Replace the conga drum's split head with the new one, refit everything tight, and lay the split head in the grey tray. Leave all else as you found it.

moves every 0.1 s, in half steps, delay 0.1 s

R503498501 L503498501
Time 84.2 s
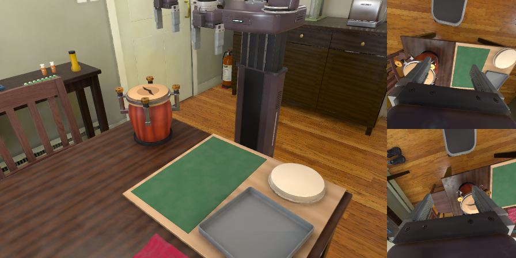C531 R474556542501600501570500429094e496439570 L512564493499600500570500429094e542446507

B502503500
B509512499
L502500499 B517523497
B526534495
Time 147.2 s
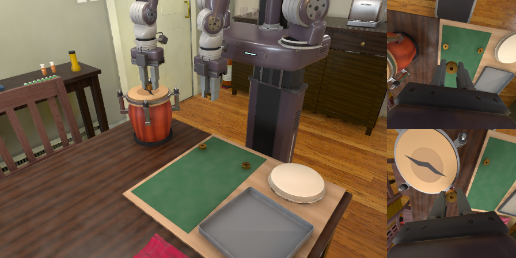C531 R467589469499600500594501465028e490473500 L514593453499600501573501432028e541471460

R605558455498522496500 L569556401497494499500
R590590462498522496500 L562570409
R570614471498520496500 L551586424
R554626478497520499500 L544598436e486588410
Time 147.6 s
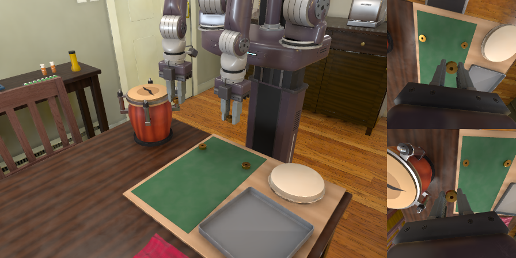C531 R488600459499600501587501451028e500481489 L529604432499600501576501435028e543480442

R538628483497520499500e509606432 L529610458e475602419
R530626484497520499500 L518614477
R523614488497516499500 L506606493
R518596492498512501500 L497590503
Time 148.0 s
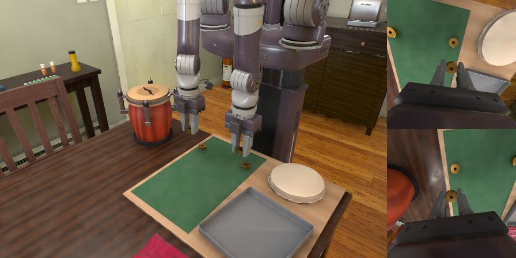C531 R497626455500600501580501439028e503502475 L535626422500600501576500435028e539500426

R511570495498508501500 L495568509
R504550500 L496550506
R501532502 L499532503
R499522503 L501520502
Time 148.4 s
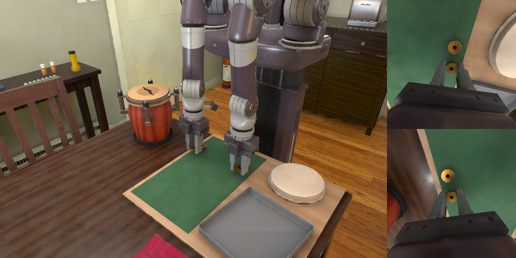C531 R499642453500600501576501435028e504517470 L534642422500600500576500435028e535515423

L501508502
hold
hold
R501504502500500500510 L501500502500500500510
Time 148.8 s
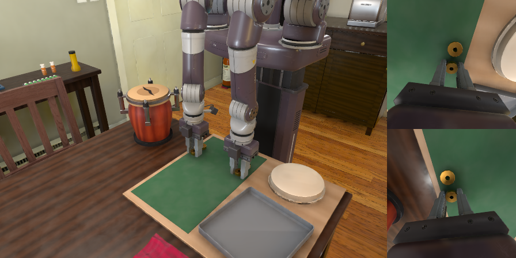C531 R499645453500600500576501435028e504520470 L534645422500600500576500435028e535518423

hold
hold
hold
R499494503 L499496503
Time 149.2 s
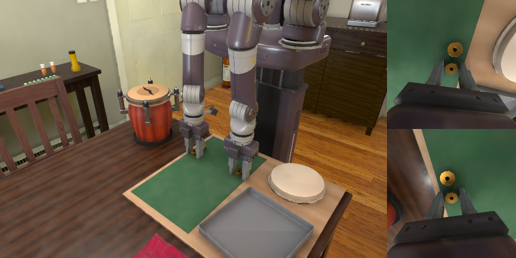C531 R499646453500600501576501435038e504520470 L534645422500600500576500435038e535518423

R500488504 L499490503
R501482502 L501482502
R501474502 L501474502
R498456505500492500500 L503456501
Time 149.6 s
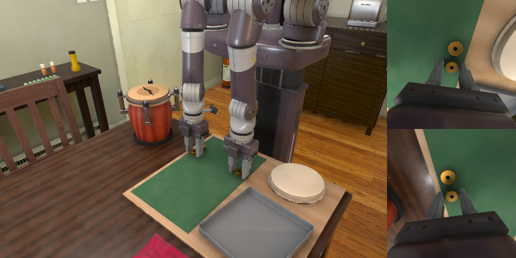C531 R499644453500600500576501435038e504519470 L534644422500600500576500435038e535516423

R488428512500476500500 L507428497
R480400518500456500500 L506404499
R475380522500438500500 L500386511
R469370525501428502500 L490380526e529388559
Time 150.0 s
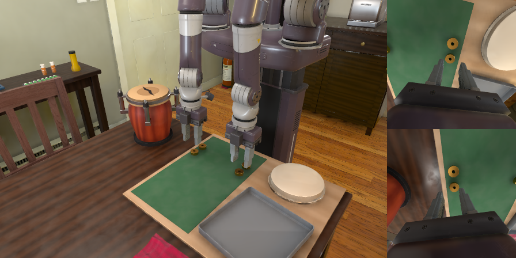C531 R497630454500600500585500448038e502505474 L535630421499600500576500435038e538503425

R459366525501422502500 L477384546
R445370529503420501500 L463396565502502499500
R426382535503418501500 L451412581502508499500
R406406540503418501500 L440426595502518499500
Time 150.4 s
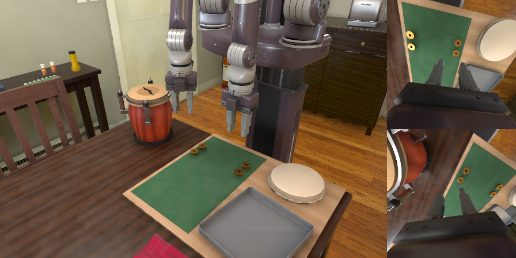C531 R489603459500600499600500499038e499482486 L531606430499600500576500434038e543481439

R388440548503420501500 L431440605502530499500
R380470554503420503500 L425454612502540499500
R378488555503420503500 L419466617502544499500
R380496556503418503500 L414476620502546499500
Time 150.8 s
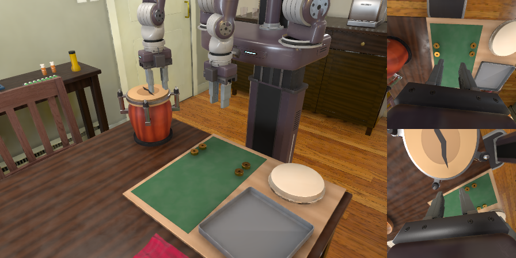C531 R467589468500600499584500554038e489473499 L517593450500600499562499421038e541471458

R385498556502418504500 L407484621503546501500
R392500557502420504500 L404490618503546501500
R401500558502420504500 L404494613503548501500
R420504551502424504500 L412500597503544501500
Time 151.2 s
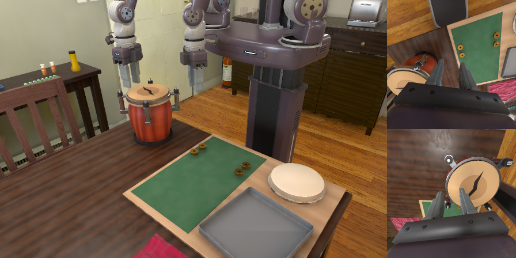C531 R444589479501600500541500591038e477476506 L498589474500600499533499406038e534473474

R451514537501438502500 L429506571503536501500
R479516522501456502500 L451510542503526501500
R495508509501478502500 L478506519
hold
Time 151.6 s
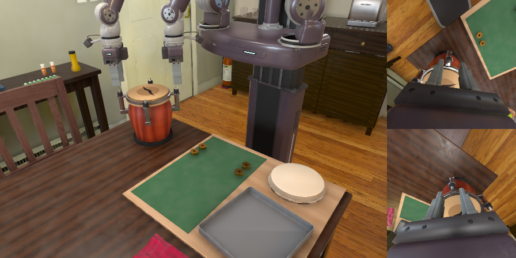C531 R432591488501600499497501600038e470479510 L483590490501600499508499400038e527480482

hold
R503498501501500502500
hold
hold
